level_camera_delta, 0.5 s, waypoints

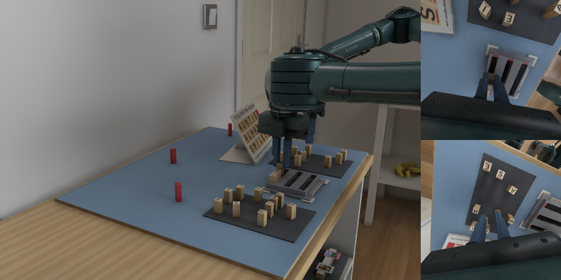R 268 342 1052, 0 100 0, 3 0 -100, 21. L 171 360 912, 0 100 0, 86 0 -51, 13. Base. Camera 1222, 0 31 95, 100 1 0

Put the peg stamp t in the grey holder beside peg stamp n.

R500500500 L499516499500500501487 B500500500
